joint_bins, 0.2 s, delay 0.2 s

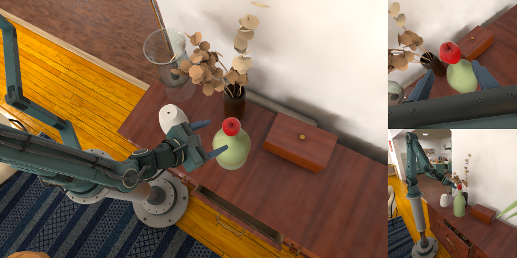R joints 43 12 141 -38 -13 -37, 397 -140 349, 81 6 -59, 2 -100 -8, 73. Camera 319 -332 964, 6 36 -93, 86 -49 -13

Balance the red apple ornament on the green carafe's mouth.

130 123 129 130 135 129 170
